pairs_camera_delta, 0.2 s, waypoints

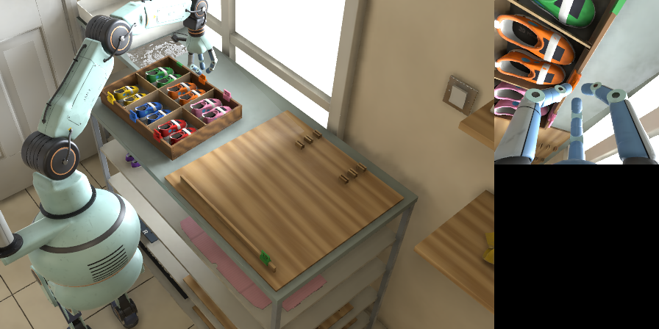R -156 -340 2045, 8 70 71, 75 -51 43, 18, tips 0 -17 147, 15 9 147, -15 9 147. Base. Camera 2144, 1 -70 -71

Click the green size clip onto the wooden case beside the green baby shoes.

position x=+4 y=-4 z=-22 rotation rx=-0.1 ry=+0.0 rz=+0.1 grip=+1 thumb thumb_x=+0 thumb_y=+0 thumb_z=+0 index index_x=+0 index_y=+0 index_z=+0 middle middle_x=+0 middle_y=-1 middle_z=+0 | base forward=+0 left=+0 turn_left=+0.0
